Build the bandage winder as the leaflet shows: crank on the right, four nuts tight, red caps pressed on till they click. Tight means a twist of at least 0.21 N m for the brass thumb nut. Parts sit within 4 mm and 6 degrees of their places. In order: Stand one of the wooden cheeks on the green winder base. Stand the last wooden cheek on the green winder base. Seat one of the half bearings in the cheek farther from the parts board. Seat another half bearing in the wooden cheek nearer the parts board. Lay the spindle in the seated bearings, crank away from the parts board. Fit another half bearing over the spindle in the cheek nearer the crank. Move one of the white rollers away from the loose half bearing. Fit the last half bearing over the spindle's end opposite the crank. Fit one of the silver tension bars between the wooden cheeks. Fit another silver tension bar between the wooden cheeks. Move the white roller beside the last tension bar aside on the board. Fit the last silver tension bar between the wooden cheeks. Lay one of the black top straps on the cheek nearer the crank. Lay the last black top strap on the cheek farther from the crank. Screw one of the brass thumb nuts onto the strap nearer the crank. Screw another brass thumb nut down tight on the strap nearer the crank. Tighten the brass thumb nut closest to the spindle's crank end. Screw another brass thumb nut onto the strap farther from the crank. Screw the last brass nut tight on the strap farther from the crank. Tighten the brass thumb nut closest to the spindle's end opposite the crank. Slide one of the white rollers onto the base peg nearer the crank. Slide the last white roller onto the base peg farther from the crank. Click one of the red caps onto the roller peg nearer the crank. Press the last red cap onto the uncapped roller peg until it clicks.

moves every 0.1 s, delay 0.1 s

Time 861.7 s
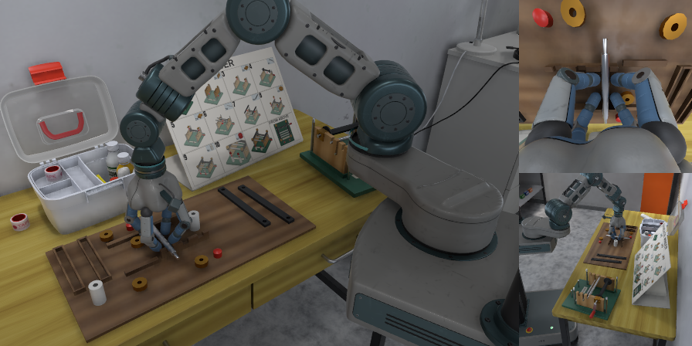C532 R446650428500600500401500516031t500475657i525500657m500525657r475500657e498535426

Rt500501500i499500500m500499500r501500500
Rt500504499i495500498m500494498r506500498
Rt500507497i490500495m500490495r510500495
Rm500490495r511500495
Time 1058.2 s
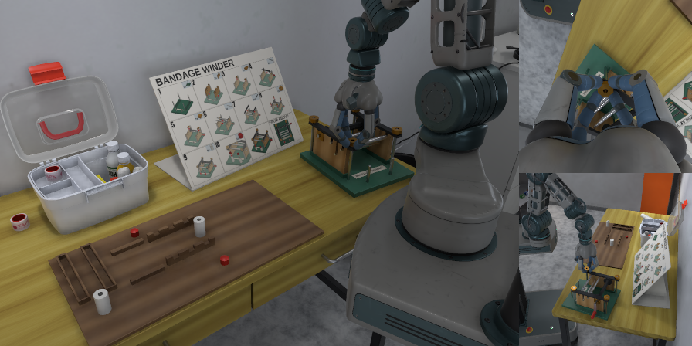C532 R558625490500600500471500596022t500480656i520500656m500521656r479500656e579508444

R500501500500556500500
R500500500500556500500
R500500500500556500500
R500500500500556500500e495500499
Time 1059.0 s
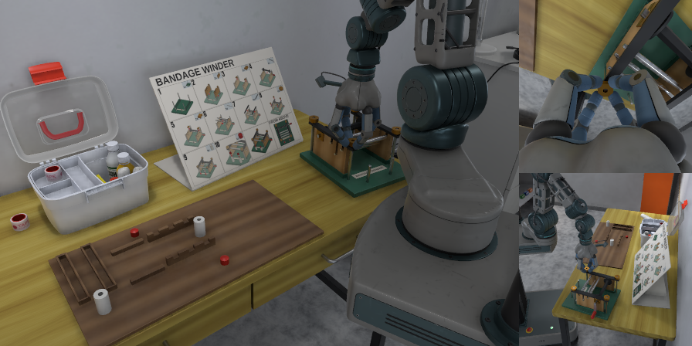C532 R558625490500600499598500519022t500480656i520500656m500521656r480500656e573507443

R500500499500555499500e493499499
R500500499500552499500
R500500499500533500500
R500500499500512500500
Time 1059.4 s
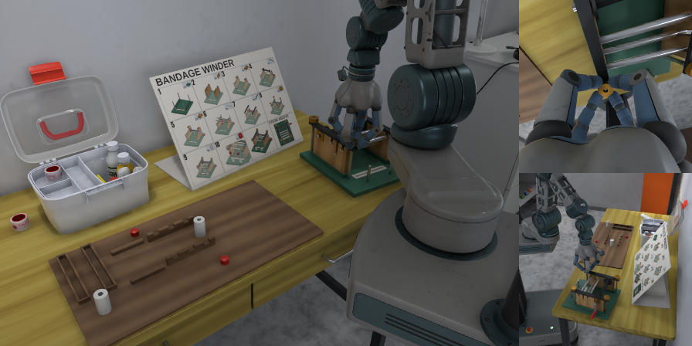C532 R558625490500600499582500442022t500480656i520500656m500521656r480500656e570507442

hold
hold
Rt500506497i490499495m500492496r510499495
R500499499500495500500t500502499i496500499m500497499r503500499
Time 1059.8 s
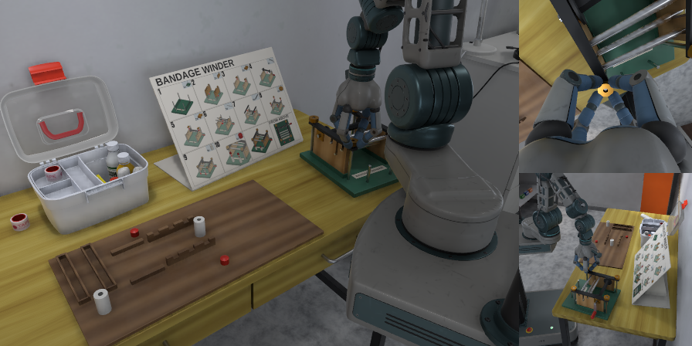C532 R558625490500600500575500433022t500480656i520500656m500521656r480500656e570507442

R500499499500475500500t500499500i501500500m500501500r499500500
R500499499500454500500t500497500i503500500m500503500r497500500
R500499500500443500500t500497500i503500500m500504500r496500500
R500500500500441500500m500503500
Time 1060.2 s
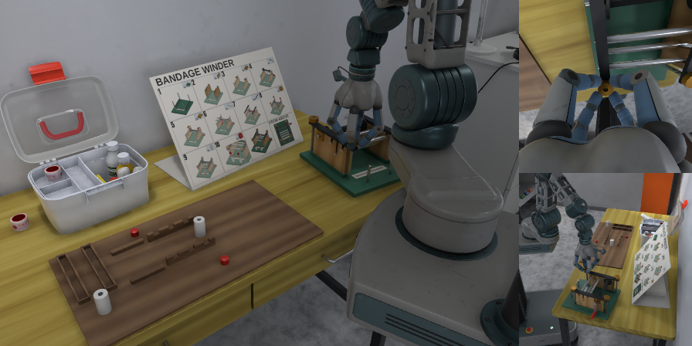C532 R558624490500600500596500473026t500477656i523500657m500522656r478500656e571507442

R500500500500441500500i501500499m500501500
R500500501500442500500e511502503
R500500501500442500500t500498500i502500500m500501500r499500500
R500501500500442500500t500497501m500502501r498500501
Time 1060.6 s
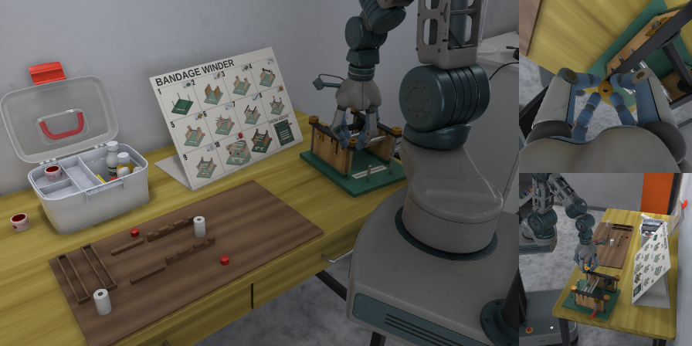C532 R558624490501600500582499557030t500476656i524500656m500525656r475500657e575507443

R499500500500441501500i502500501
R500500500499441500500i502500501m500502501r498500501
R501500500500442500500
R500500500500442500500
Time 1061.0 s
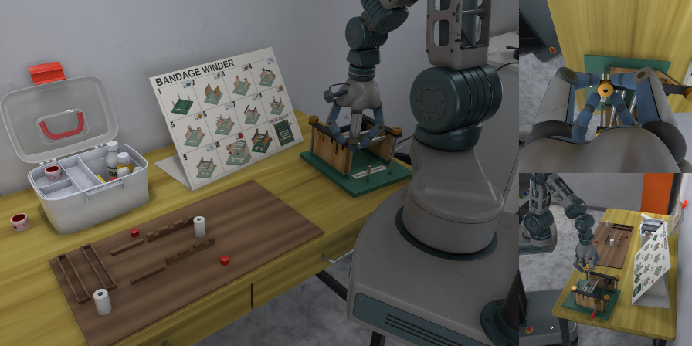C532 R558625490501600500509500600034t500473657i527500657m500526657r474500657e578508443

R500500499500442500500
R500500500500442500500
R500500500500441500500
R500500500500441500500
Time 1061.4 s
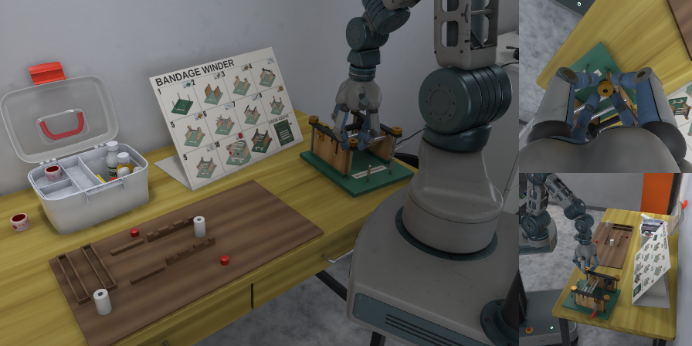C532 R558625490500600501430499571034t500473657i527500657m500527657r473500658e580508443

R500500500500442500500
R500500500500442500500
R500500500500442500500e506503501
R500500500500442500500
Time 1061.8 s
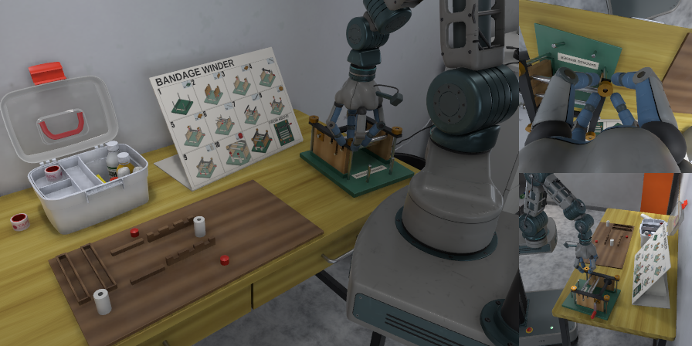C532 R558625490499600500400499492034t500473657i527500657m500527657r473500658e582509444

R500500500500442500500
R499500500500441500500
R499500500501441500500
R501500500501446500500
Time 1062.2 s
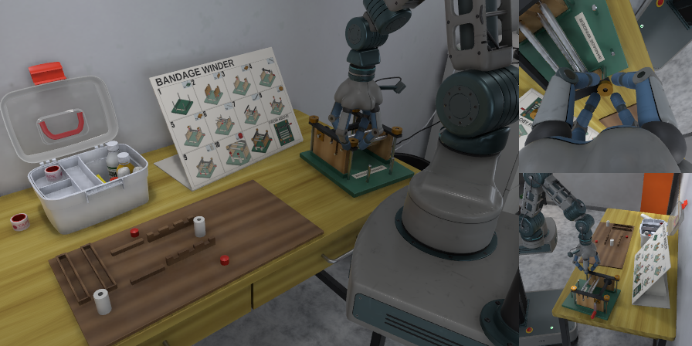C532 R557625490500600499443499418034t500473657i527500657m500527657r473500658e584510444

R500500500500466500500
R500500500500488500500
R500500500500498500500
hold
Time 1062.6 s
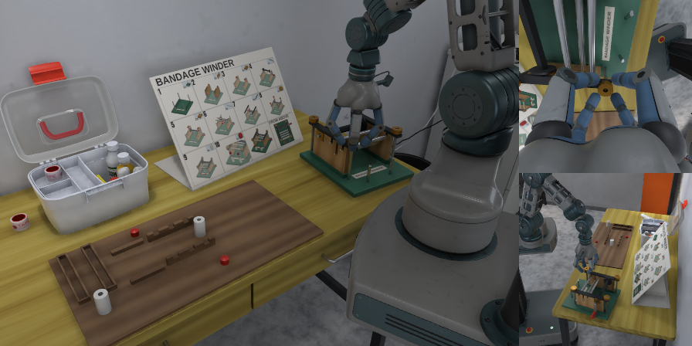C532 R558625490500600500480500402034t500473657i527500657m500527657r473500658e584510444

hold
Rt500504500i495500500m500495500r505500500
hold
Rt500505500i495500500m500495500r505500500
Rt500502500i497500499m500497499r504500499
Rt500505498i492500497m500493497r508500497
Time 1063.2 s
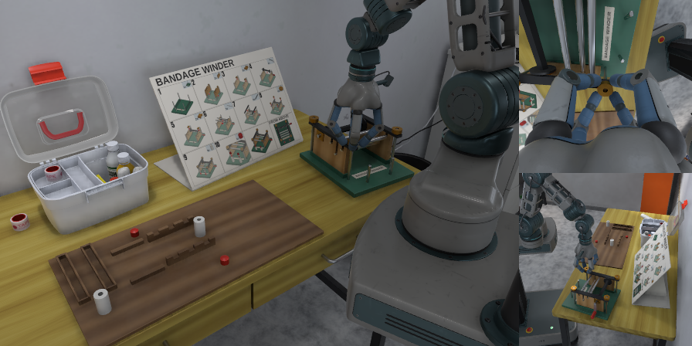C532 R558625490500600500480500402026t500477657i523500658m500522657r478500658e584510444

Rt500507496i488500494m500489494r512500494
R500499500500504500500t500507497i490500496m500490496r511500495
R500499500500524500500
R500499500500546500500i490500495m500491496
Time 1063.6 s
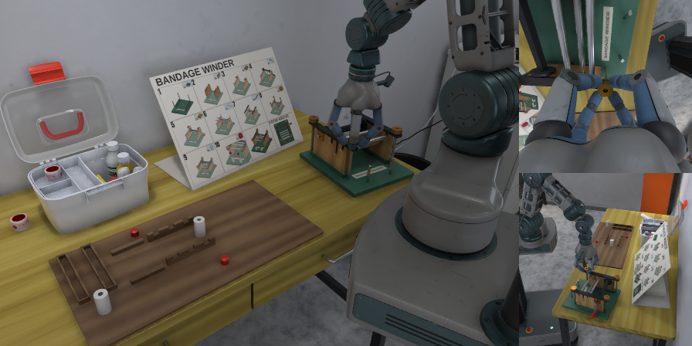C532 R558625490500600500474500404022t500479657i521500657m500520656r479500657e584510444

R500499500500557500500r511500495e500499499
R500499500500559500500r510500495
R500499500500559500500
R500499500500558500500
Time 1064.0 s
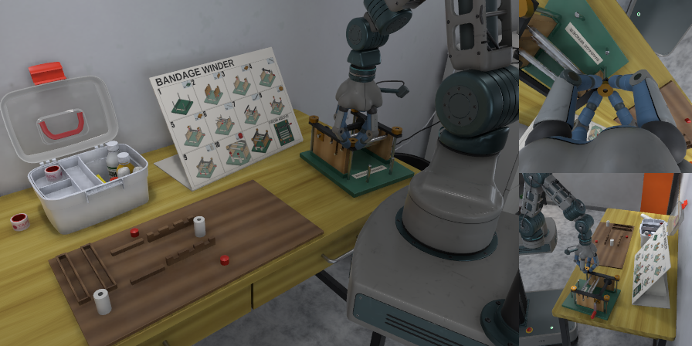C532 R558625490499600500411500454022t500479657i520500657m500520657r479500657e583510444

R500499499500558500500
R500499499500559500500
R500499500500559500500
R500499500500558500500e498499500
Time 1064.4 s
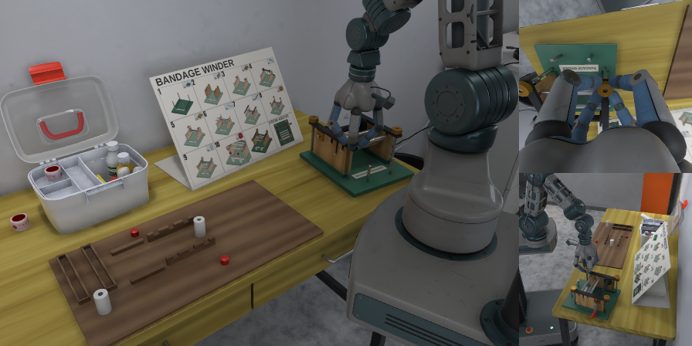C532 R558625490500600501408499539022t500479657i520500656m500520657r479500657e581509444

R500499499499558500500
R500499499499559500500
R500499500500559500500
R500498499500558500500
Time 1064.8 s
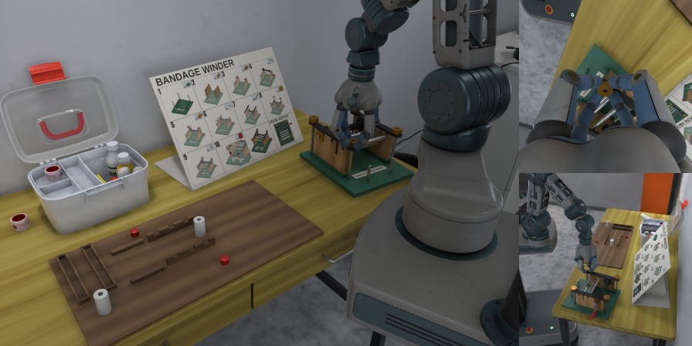C532 R558625490500600500460500592022t500479657i520500656m500520657r479500657e580509444

R500499499500558500500
R500499500500559500500
R500498499500559500500e496499498
R500499499500558500500
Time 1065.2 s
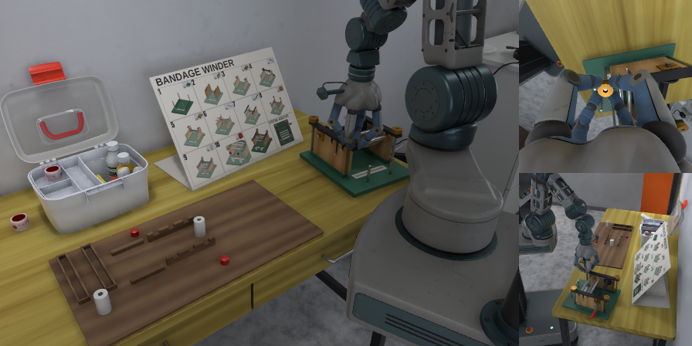C532 R558625490500600500554500584022t500480657i520500656m500521657r479500657e576508443

R500499499500558500500
R500498500500559500500
R500498500500559500500
R500499499500558500500e494499497
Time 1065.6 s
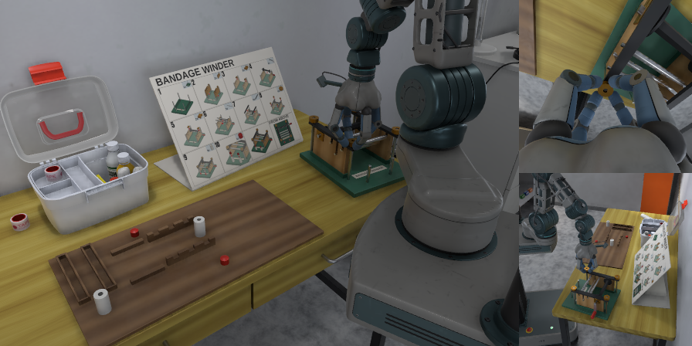C532 R558625490500600499599500512022t500479657i521500656m500520657r480500657e574507443

R500499499500558499500
R500498500500554499500
R499498500500534499500
R500498499501513500500
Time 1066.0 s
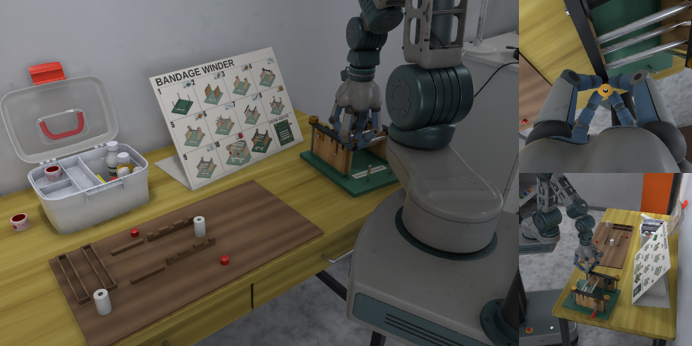C532 R558625490500600499582499443022t500479657i521500656m500520656r480500656e570507442

hold
hold
R500498500t500504498i493500497m500493497r507500497
R500497500500496500500t500501499i498500499m500498499r502500499
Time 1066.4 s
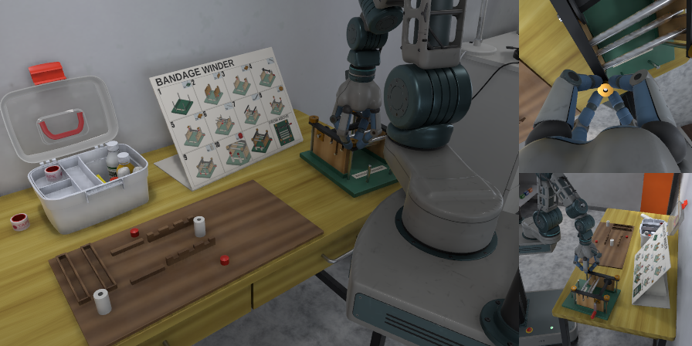C532 R558625490500600500575500434022t500479657i521500656m500520656r480500656e569507442

R500497500500476500500t500499500i501500500m500501500r499500500
R500497500500453500500t500497500i503500500m500503500r497500500
R500499500500443500500t500496500i504500500m500504500r496500500e512501502
R500500500500442500500
